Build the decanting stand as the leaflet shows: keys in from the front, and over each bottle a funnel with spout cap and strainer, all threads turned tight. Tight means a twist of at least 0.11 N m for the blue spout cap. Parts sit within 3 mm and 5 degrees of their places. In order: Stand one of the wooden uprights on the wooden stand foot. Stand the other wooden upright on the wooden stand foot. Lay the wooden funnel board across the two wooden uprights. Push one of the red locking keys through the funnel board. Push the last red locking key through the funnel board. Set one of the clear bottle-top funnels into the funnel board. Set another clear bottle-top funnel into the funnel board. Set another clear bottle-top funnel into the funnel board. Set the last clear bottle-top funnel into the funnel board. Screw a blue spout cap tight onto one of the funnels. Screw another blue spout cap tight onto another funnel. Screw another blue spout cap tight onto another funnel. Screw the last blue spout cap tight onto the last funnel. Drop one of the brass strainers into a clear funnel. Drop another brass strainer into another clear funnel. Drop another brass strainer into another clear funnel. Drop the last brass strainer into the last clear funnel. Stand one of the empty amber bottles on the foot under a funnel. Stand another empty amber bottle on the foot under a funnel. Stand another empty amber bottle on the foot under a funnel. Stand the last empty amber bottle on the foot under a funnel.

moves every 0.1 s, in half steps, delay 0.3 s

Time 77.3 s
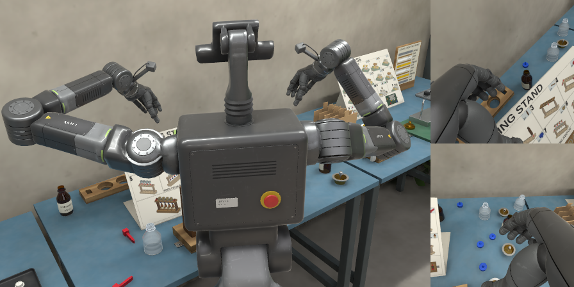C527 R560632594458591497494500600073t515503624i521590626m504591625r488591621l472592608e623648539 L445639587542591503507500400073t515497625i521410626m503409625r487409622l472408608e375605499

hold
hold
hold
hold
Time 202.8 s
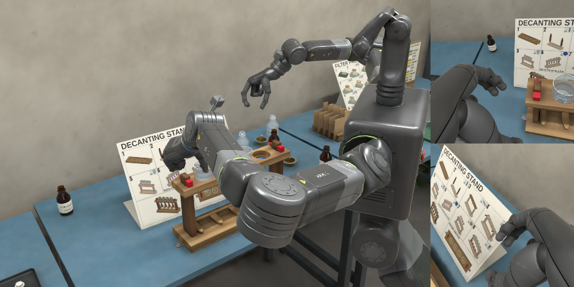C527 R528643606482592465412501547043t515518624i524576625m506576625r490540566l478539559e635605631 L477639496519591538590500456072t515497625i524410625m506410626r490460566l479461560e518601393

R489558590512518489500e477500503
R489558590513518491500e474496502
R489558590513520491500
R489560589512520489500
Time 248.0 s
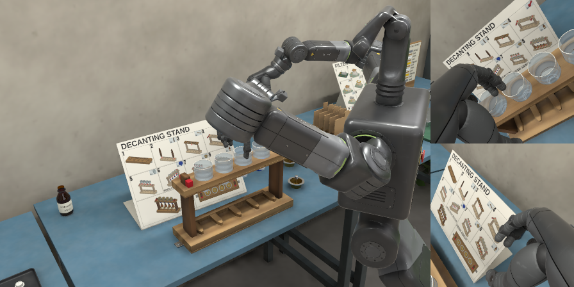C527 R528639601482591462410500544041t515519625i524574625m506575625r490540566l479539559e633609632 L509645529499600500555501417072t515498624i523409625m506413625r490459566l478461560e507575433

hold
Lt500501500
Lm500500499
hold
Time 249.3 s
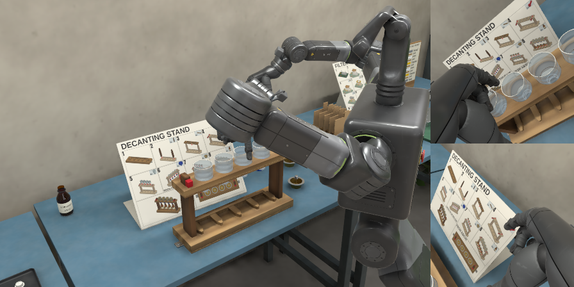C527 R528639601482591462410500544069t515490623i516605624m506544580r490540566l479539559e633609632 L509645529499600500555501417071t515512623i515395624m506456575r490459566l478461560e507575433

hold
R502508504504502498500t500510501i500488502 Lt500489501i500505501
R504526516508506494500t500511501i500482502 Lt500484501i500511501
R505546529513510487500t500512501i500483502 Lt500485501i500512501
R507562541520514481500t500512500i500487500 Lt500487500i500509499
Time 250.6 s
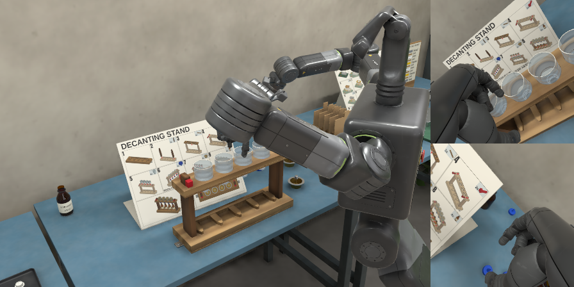C527 R532665618500599489421506561025t515517624i515571626m506544574r490540566l479539559e627611633 L509645529499600500555501417034t515486624i515418625m506456575r490459566l478461560e507575433

R508582552527518478500t500503500i499499500m500500501r500501500l500500501 Lt500501500i500499500m500500501r500500501l500500501
R508580552527516478500t500504500i500499500m500500501l500499500
R506576548526516480500t500508498i500495498m500500498r500500499l501500499
R508576547524516481500t500501500i500501500m501500500r500499500l501500500
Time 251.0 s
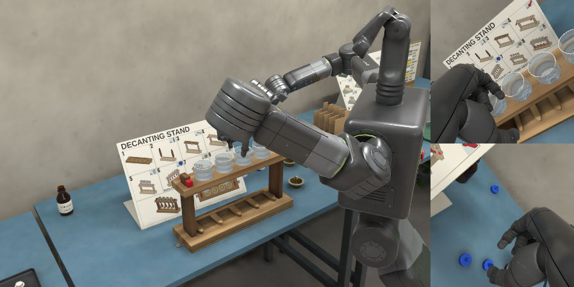C527 R534682630515599506430506571015t515524624i516564625m506544574r490540566l479539559e617613633 L509645529499600500555501417030t515484624i515423625m506456573r490460566l479461559e507575433

R506564539521514483500i499504501m500500501 L501498497
R506550530515510486500r500500501l500500501
R505532518512506492500
R504512507
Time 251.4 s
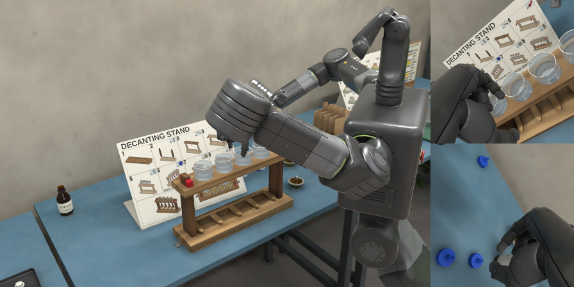C527 R536699642532593521440503580007t515530623i516561624m506544573r490540565l479539558e605618631 L509645529498600500555501417031t515485624i515422625m506456574r490460566l479461560e507575433

hold
hold
hold
R509512504
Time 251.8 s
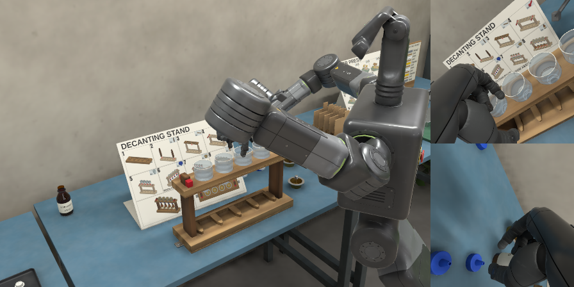C527 R537706647539588526444500583012t515528624i515566625m506544575r490540566l479539559e598622629 L509645529499600500555501417031t515485624i515422625m506456574r490460566l479461560e507575433

R518530509
R523542511499502498500
R523542511
R518536509
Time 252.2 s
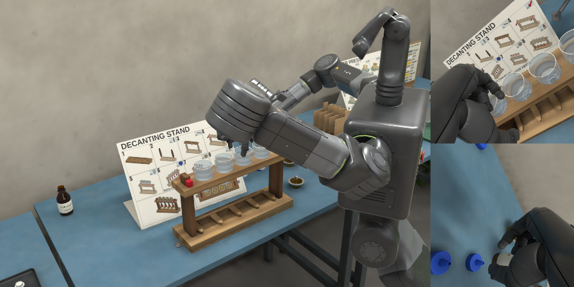C527 R537707647539588526444500583012t515528624i515566625m506544575r490540566l479539559e598622630 L509645529499600500555501417031t515485624i515422625m506456574r490460566l479461560e507575433

R514528506
R508514503
hold
hold
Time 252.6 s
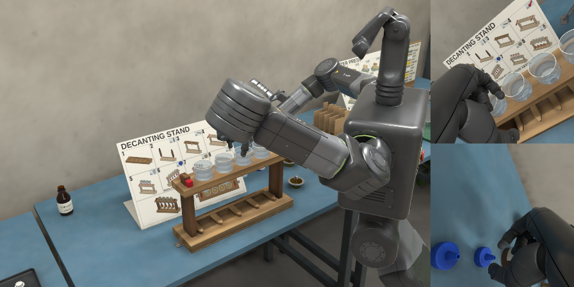C527 R542716650540588526445501583012t515528624i515566625m506544575r490540566l479539559e600626630 L509645529499600500555501417031t515485624i515422625m506456574r490460566l479461560e507575433

R501498497
Rt500503500i500497500
Rt500505500i500495500
Rt500505500i501495500
Rt500504500i501494500
Rt500504500i501495500
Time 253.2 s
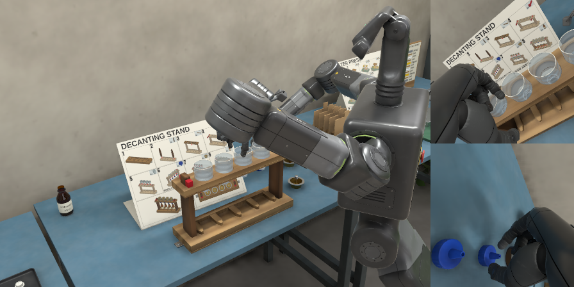C527 R543718650540588526445501583012t515528624i515566626m506544575r490540566l479539559e600627630 L509645529499600500555501417031t515485624i515422625m506456574r490460566l479461560e507575433

Rt500504500i500495500
Rt500504500i501494500
Rt500504500i501494500
Rt500501499i500497499
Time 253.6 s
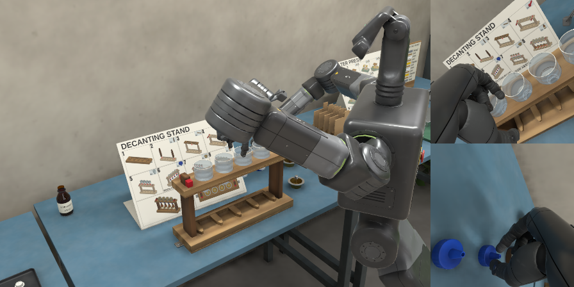C527 R543718650540588526445501583002t515534624i516559626m506544575r490540566l479539559e600627630 L509645529499600500555501417031t515485624i515422625m506456574r490460566l479461560e507575433

Rt501506498i501494497m500500498r500500499l500500499
Rt501511496i501491496m500500497r500500497l500500497
Rt501512496i502490496m500500497l501500497
R502492499t501512496i502489496m500500497r500500497 L501498497501500497500
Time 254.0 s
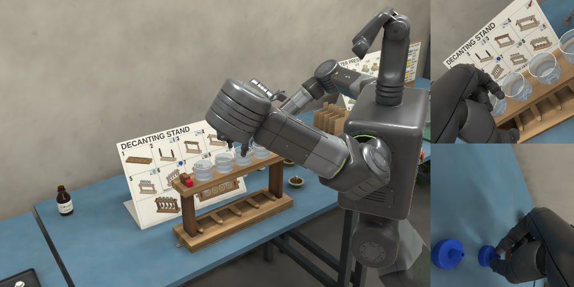C527 R543718650540588526445500583000t515536625i516555626m506544575r490540566l479539559e600627630 L509645529499600500555501417031t515485624i515422625m506456574r490460566l479461560e507575433

R501472497499500503500m500500497r500500497l501501498 L496494497508496489500
R499448494497500504500t501511497m500500497l501501498 L495490498518492482500
R494432479489502510500m500500497r500500497l500500498 L495488498522490478500
R489430461479504517500m500500497l500500498 L494490496521490476500
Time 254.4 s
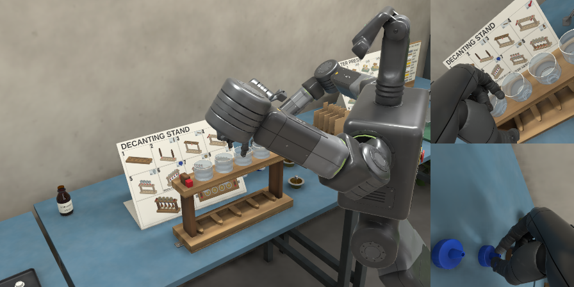C527 R543718650540588526445501583000t515537624i517555625m506544571r490540563l479539557e600627630 L509645529499600501555501417031t515485624i515422625m506456574r490460566l479461560e507575433

R486438451471504522500m500500497r500501497l500500498 L493490499521490476500
R486446449469504522500e544474507 L494490501522490478500
R484450450470504524500m500500497r500501498l500501498 L494490501522488478500
R483450448468504525500 L496490500521488476500
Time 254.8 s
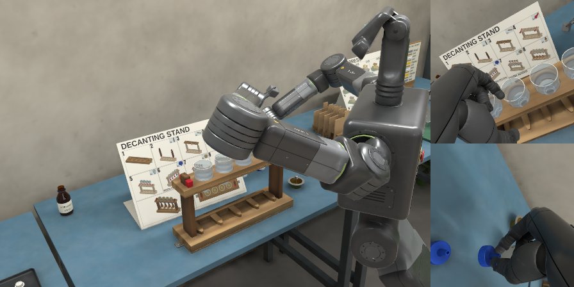C527 R541707646534592518446503584000t515537624i517555625m506544567r490540560l479540554e606622632 L508643530513598514561503421031t515485624i515422625m506456574r490460566l479461560e506581426

R485452447468504525500 L495492498521490476500
R485450447468504525500m500501499r500501499l500501499 L495490498521490476500e503526474
R485452447468506525500 L493490499521490476500
R486454449470506524500 L496492500522490478500
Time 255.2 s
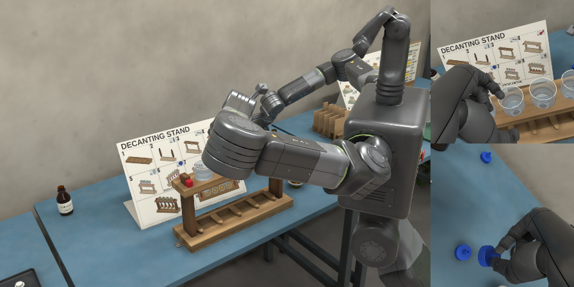C527 R537697635518598496447513584000t515537624i517555626m506544564r490541557l478541552e615618633 L507641531527591530568504427031t515485624i515422625m506456574r490460566l479461560e505588420

R484452450470504524500t502511496r499501499 L496494500522490478500
R483452448470504524500 L496492500521490476500
R483454448468504525500 L496492500521490476500
R485456447468504525500 L496492502523490475500
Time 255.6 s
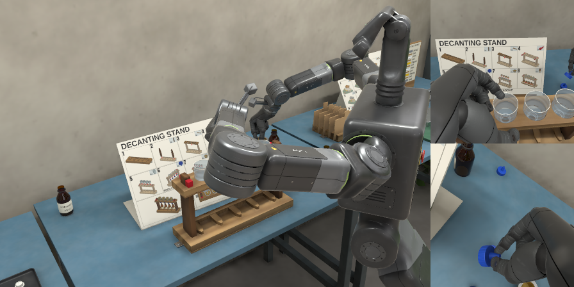C527 R533687624500597474447522582000t515537624i517555626m506545563r490542556l478542551e622617633 L507639532539580546573503432031t515485624i515422625m506456574r490460566l479461560e505593414

R486458449470504524500 L496492502522490478500
R485456447468504525500 L496494502522490478500
R485456447468504525500 L496494500521490476500
R485456447468504525500e517498498 L496494500521490476500
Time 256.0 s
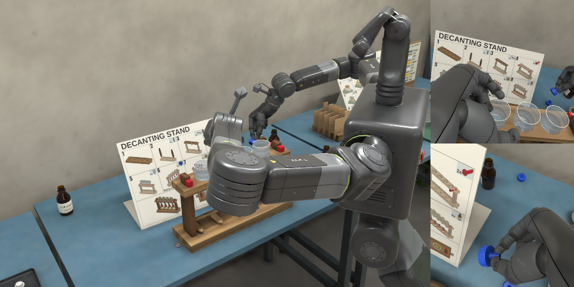C527 R529677612482587454445530578000t516537624i517555626m506545563r490543556l478542551e628618633 L506637533548564560578500438031t515485624i515422625m506456574r490460566l479461560e505600410

R484456445470504524500 L496492502521488476500
R482456446470504524500 L496494502521488476500
R482458446470504524500 L496494502521490476500
R482460446468504525500 L496494502521490476500
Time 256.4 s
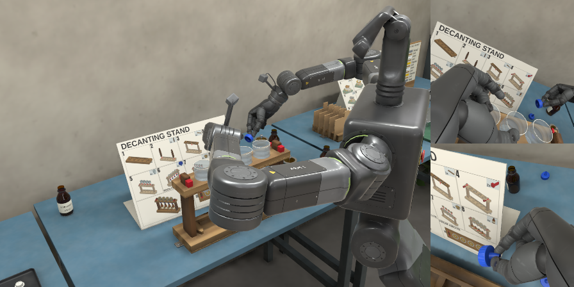C527 R525668601467570437441537572000t516537624i517555626m506545563r490543556l478542551e632618633 L505635534552545572582496443031t515485624i515422625m506456574r490460566l479461560e505605407

R485460447468504525500 L497494504522490478500
R484458445468504525500 L497494504522488478500
R482458446470504524500 L497494504521490476500
R480458443470504524500 L497494504523490475500
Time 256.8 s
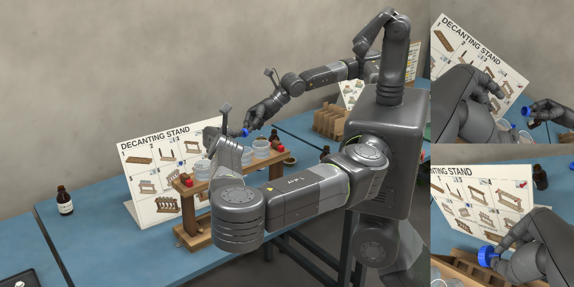C527 R521659589454548425436541565000t516537624i517555626m506545563r490543556l478542551e634619632 L505633535552524582585490449031t515485624i515422625m506456574r490460566l479461560e505616405

R481460445470504524500 L497494504523490475500
R480460443468504525500 L497496504521488476500
R482460442468504525500 L498494505521490476500
R482460442468504525500 L498494505521490476500e525598523
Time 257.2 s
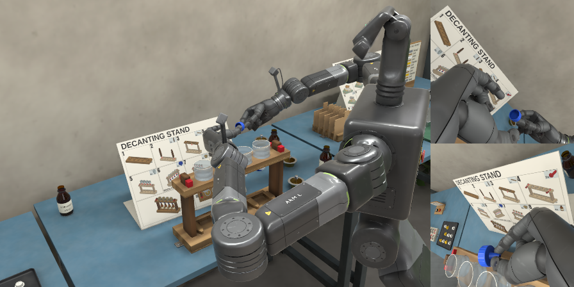C527 R517649578446522419431543558000t516537624i517555626m506545563r490543556l478542551e632622633 L504631536548503587587483453031t515485624i515422625m506456574r490460566l479461560e506632405

R480458443468506525500e461606481 L498494505523490475500
R478458444468506525500e455634464 L500494504521488476500e540608536
R481458445468506525500e452662437 L500494504522488478500
R481460445468504525500e449676407 L501494506521490476500e553606552
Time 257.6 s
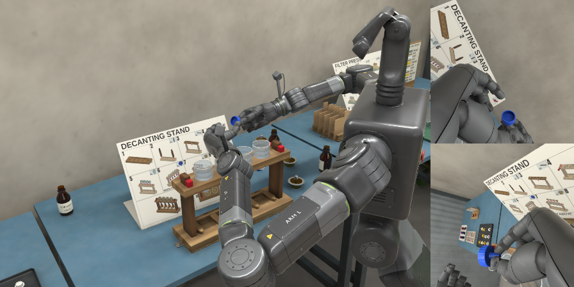C527 R513640566443494418424542550000t516537624i517555626m506545563r490543556l478542551e626634632 L503630537540482590586475456031t515485624i515422625m506456574r490460566l479461560e510650408

R481464454472506521500e452658392 L499492507521490476500
R484470463478506518500e460622393 L501494506522490478500e563590562
R491482478486504512500e476572429 L499496503515492486500
Re491528469
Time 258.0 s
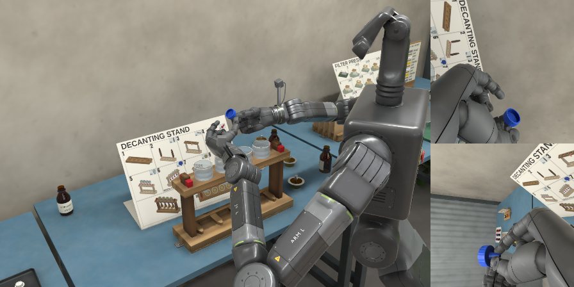C527 R509631554444466425419539543000t516537624i517555626m506545563r490543556l478542551e616664620 L502628538529462588585467458031t515485624i515422625m506456574r490460566l479461560e518671416

hold
hold
hold
R502498499
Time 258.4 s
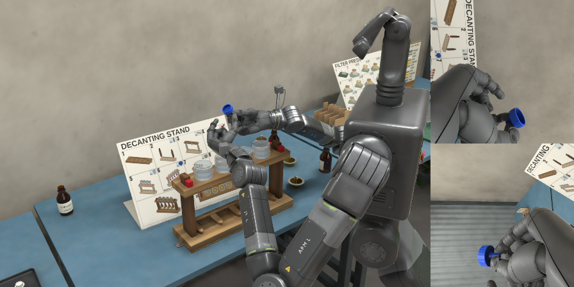C527 R507626550445454431417537541000t516537624i517555626m506545563r490543556l478542551e610681606 L501627539519450585583463459031t515485624i515422625m506456574r490460566l479461560e527683425

L503498501
hold
L501500502
L501500502
hold
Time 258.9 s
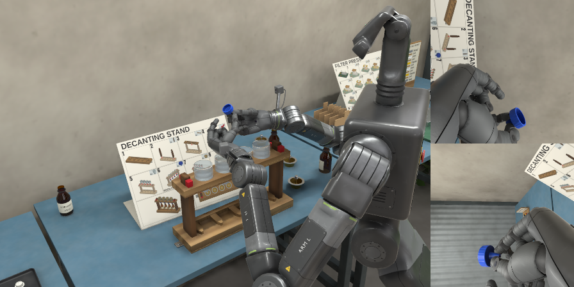C527 R507626550445454431417537541000t516537624i517555626m506545563r490543556l478542551e610681606 L502627539520451585583463459031t515485624i515422625m506456574r490460566l479461560e527683425

hold
L505488513501498506500e506516530
L510478529501496511500e509528558
Rt503510497 L511476535500496509500e504524565
L509480531
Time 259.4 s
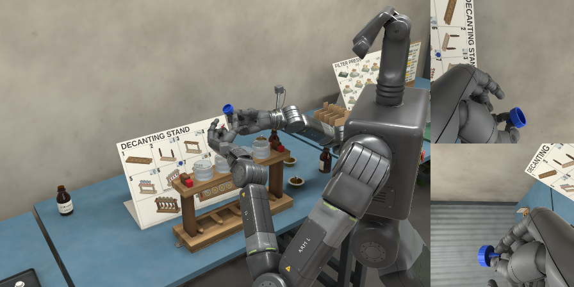C527 R507626550445454430417537541000t516537624i517555626m506545563r490543556l478542551e610681606 L502627539520451585583463459031t515485624i515422625m506456574r490460566l479461560e527683425

L505488518
hold
hold
hold
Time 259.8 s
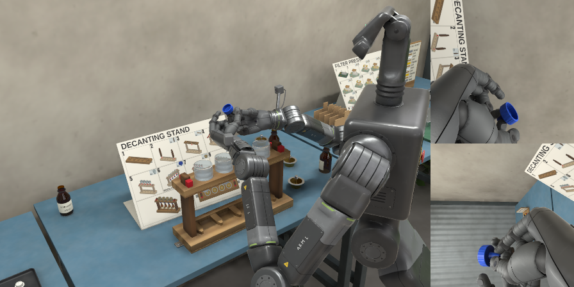C527 R507626550445454431417537541000t517537624i517555626m506545563r490543556l478542551e610681606 L503623545520451585586467461031t515485624i515422625m506456574r490460566l479461560e528688436

hold
hold
Lt500495500i500505500
hold
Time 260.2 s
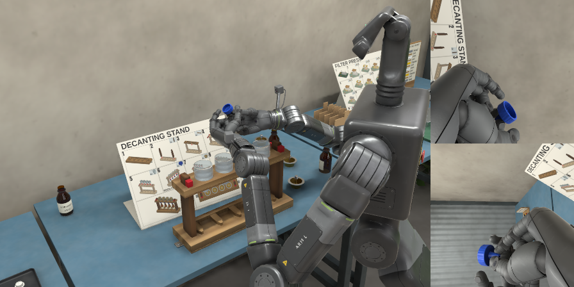C527 R507626550445454430417537541000t517537624i517555626m506545563r490543556l478542551e610681606 L504622546520451585586467461031t515485624i515422625m506456574r490460566l479461560e527688437

Lt500495500
Rt500511497 Lt500496500i500504500
Lt500496500i500504500
Lt500496500i500504500
Lt500496500i499504500
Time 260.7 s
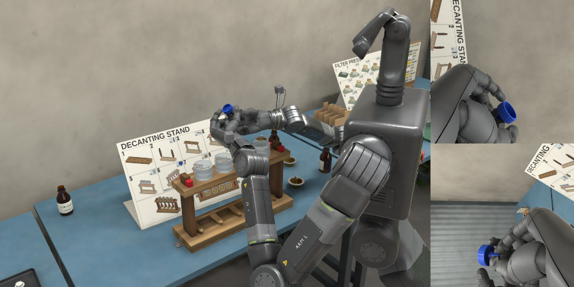C527 R507626550445454430417537541000t517537624i517555626m506545563r490543556l478542551e610681606 L504622546520451585586467461024t515480624i515427625m506456574r490460566l479461560e527688437

Lt500496500i499504500
Lt500496500i500505500
Lt500500499i500501500
Lt500493498i501508498m500500499r500500499l500500499
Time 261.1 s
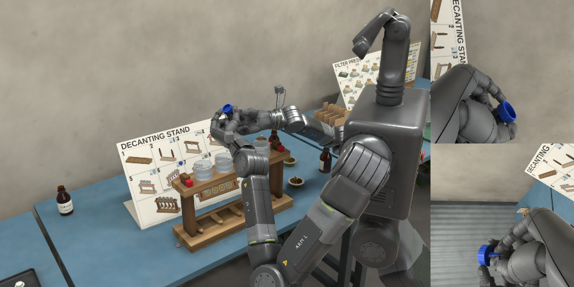C527 R507626550445454430417537541000t516537624i517555626m506545563r490543556l478542551e610681606 L504622546520451585586467461017t515475624i515431625m506456574r490460566l479461560e527688437

Lt501485496i502515495m500500497r500500497l500500497
Lt502480495i503520494l501500497
L500498500501500502500m500500497r500500497
Lm500500497r500500497l501499497
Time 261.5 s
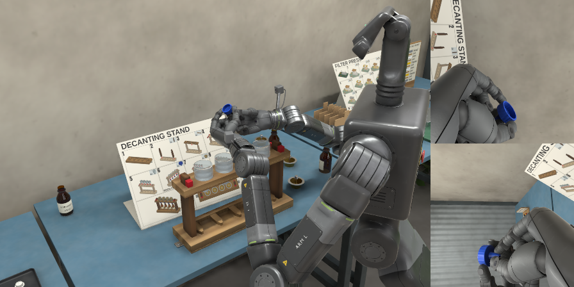C527 R507626550445454430417537541000t516537624i517555626m506545563r490543556l478542551e610681606 L504622546520451585586467461015t515474624i515433625m506456574r490460566l479461559e527688437

Lm500500497r500500497
L502498499m500500497r500500497l500500498
Lm500500497r500500497l500500498
hold
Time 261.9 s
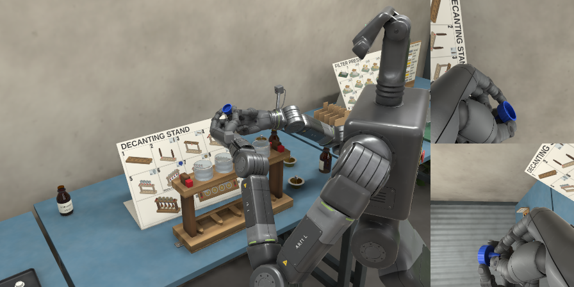C527 R507626550445454430417537541000t516538624i517555626m506545563r490543556l478542551e610681606 L504622546521451585586468461013t515473624i516434625m506456570r490460562l479461556e527688437

Rt501505498i501494498 Lm500500497r500499497l500499498
Rt500501500i500499500
Rt500499500i500501500
Rt500499500i500502500 Lm500499498r499499499l500499499
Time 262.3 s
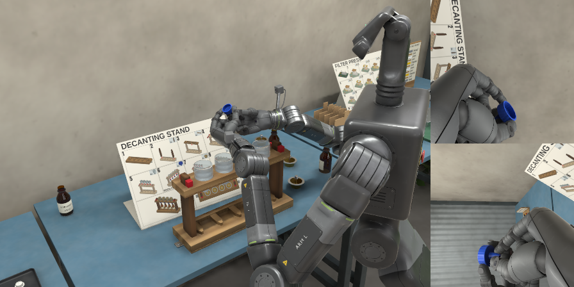C527 R507626550445454430417537541000t516538624i517555626m506545563r490543556l478542551e610681606 L504622546521451585586468461013t515473624i516433625m506456566r490460559l479460553e528688437

Rt500498500i500502500
Rt500497500i499503500
Rt500493500i499507500m500498503r500500503l500499503 Lr500499499l500499499
Rt500495500m500498505r500499504
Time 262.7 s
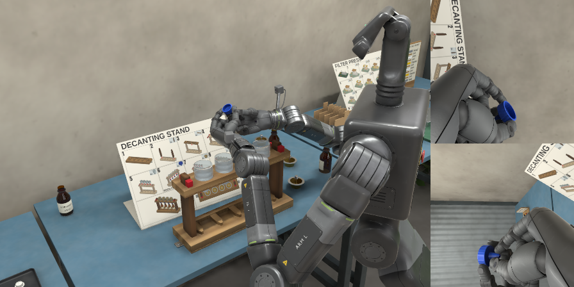C527 R507626550445454430417537541000t516536625i517557626m506545563r490543556l478542551e610681606 L504622546521451585586468461014t515473624i516433625m506455563r490459557l478459552e528688437

Rt499497500m500499508r500498507l501498506
Ri499502500l501499503
Rt499499500m500500504r500500504l500500503
Rm500500502r500500502l500500502
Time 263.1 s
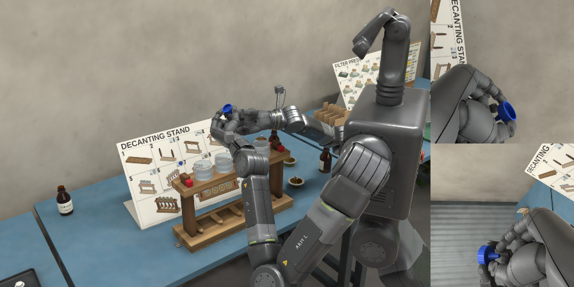C527 R507626550445454430417537541008t516530625i516563626m506543567r490542559l478541553e610681606 L504622546521451585586468461014t515473624i516434625m506455563r490458556l478458551e528688437

R508504507m500500502r500500502e515502499
R522514525e543506501
R530504538m500501502r500500502l501500501e551500508
R531470545e533488517
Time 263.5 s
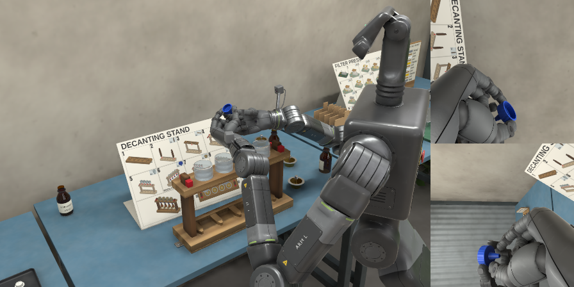C527 R507626550445454430417537541009t515530624i515565626m506543572r490541564l478540558e610681606 L504622546521451585586468461014t515473624i516434625m506455563r490458556l478458551e528688437

R526446538e512478523
R516446528l500499501e497474526
R507462514e495480521
Re496490509
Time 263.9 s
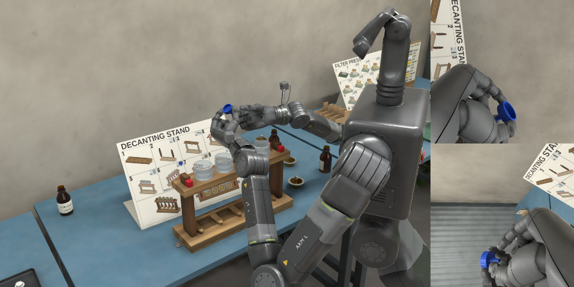C527 R513624558445454430417537541010t515529625i515565626m507544574r490541566l479540559e618680607 L504622546521451585586468461014t515473624i516434625m506455563r490458556l478458551e528688437

R500494500
hold
hold
hold
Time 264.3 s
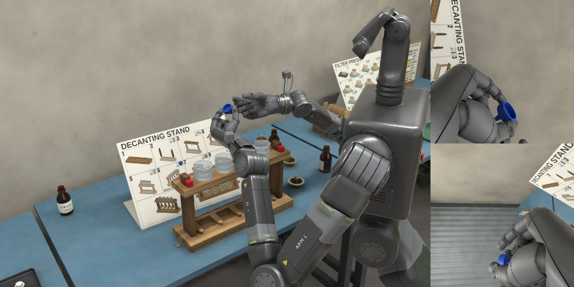C527 R514618561445454430417537541010t515529625i515565626m507544574r490541566l478539560e617676611 L504622546521451585586468461014t515473624i516434625m506455563r490458556l478458551e528688437

hold
R498498501
hold
Lt503481494r500499500
R499500498
hold
B499501500
B492505500
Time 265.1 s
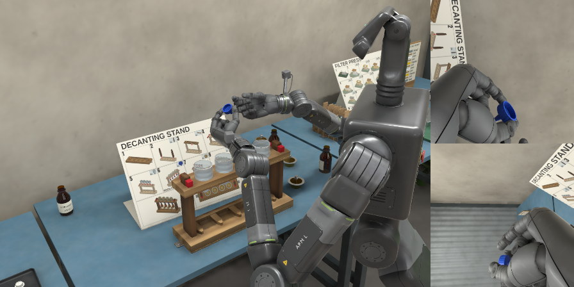C527 R514618561445454430417537541010t515529625i515565626m507544574r490541566l478539560e617676612 L504622546521451585586468461014t515473624i516434625m506455563r490457556l478458551e528688437

R501498497 B478512500
L503496492500500500500 B464520500
B457524500
B457524500
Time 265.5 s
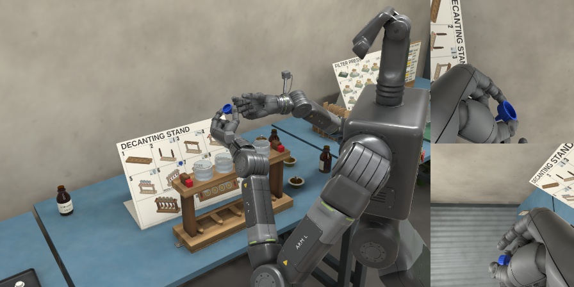C527 R514618561445454431417537541010t515529625i515565626m507544574r490541566l478539560e618676610 L504623546521452585586468461014t516473624i515433625m506455563r490457556l478458551e528688436

L501500497 B466519500
B480511500
hold
hold
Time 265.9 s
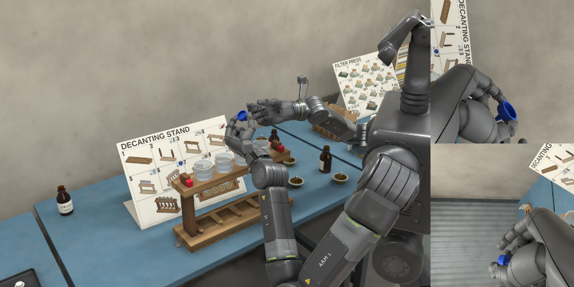C527 R526617543445454430416536541010t515529625i515565626m507544574r490541566l478539560e628677595 L516622528521451585586468461014t516473624i515433625m506455563r490457556l478458551e539688421

hold
hold
hold
L504496491
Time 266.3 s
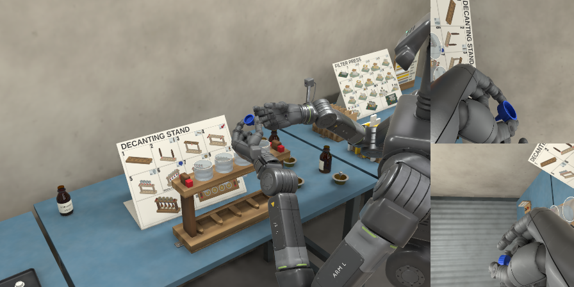C527 R528618540445454431417537541010t515529625i515565626m507544574r490541566l478539560e632676591 L518623525520452585586468461014t516473624i515433625m506455563r490457556l478458551e542688417

hold
hold
hold
Lt501482495
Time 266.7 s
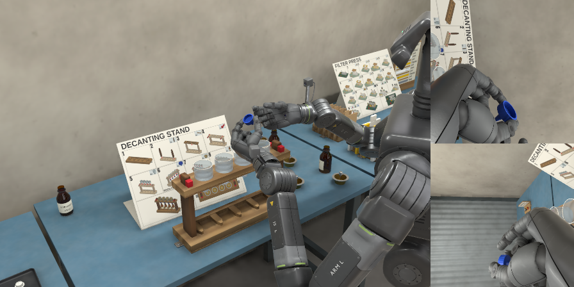C527 R528618540445454430417537541010t515529625i515565626m507544574r490541566l478539560e632676591 L518622525521451585586468461014t516473624i515433625m506455563r490457556l478458551e542688417

hold
Le492492493
Le481484485
R500500500502500499500t500498500i500501500 L499502498e483484484
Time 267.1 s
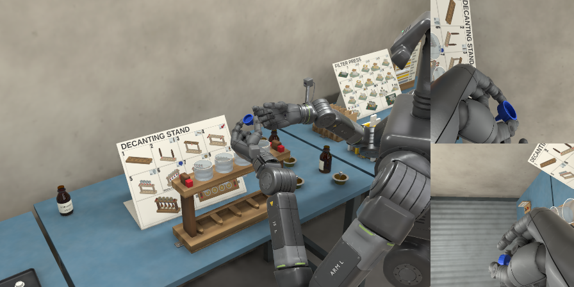C527 R528618540445454431417537541010t515529625i515565626m507544574r490541566l478539560e632676590 L518622525521452585586468461014t516473624i515433625m506455563r490457556l478458551e542688417

R496504504515498495500t500492500i500507500 L500516500496496500500e505502493
R493508508528494488500t500487500i500512500 L500532500492490502500e526518503
R494512514535494485500t500484500i500516500 L503550501487484502500e542530503
R494512514537494484500t500483500i500518500 L504562503486482503500
